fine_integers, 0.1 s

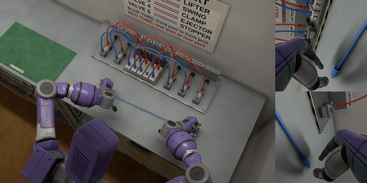R 597 -280 45, 5 -66 -75, 100 7 0, 11, tips 15 28 124, 15 65 126, 6 44 74, -10 40 66. L 557 291 45, -4 67 -74, -100 -7 0, 10, tips 15 -29 124, 15 -65 125, 6 -43 74, -10 -41 66. Base. Camera 64 -297 1482, 36 25 -90, 52 -86 -3
59669,-27989,4502,17238,18503,-6520,1104,1492,2845,12420,1496,6541,12554,619,4356,7434,-1017,4048,6577,55723,29081,4521,-18669,17357,7110,1035,1451,-2883,12396,1516,-6500,12529,623,-4336,7378,-992,-4051,6607,0,0,0

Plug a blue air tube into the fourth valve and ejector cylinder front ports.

59559,-27518,2908,17035,18141,-6380,1075,1502,2834,12421,1478,6507,12545,610,4369,7458,-1019,4047,6587,55720,28971,2972,-18449,17019,6999,1034,1393,-2806,12423,1501,-6464,12524,617,-4354,7315,-997,-4104,6563,2,1,0
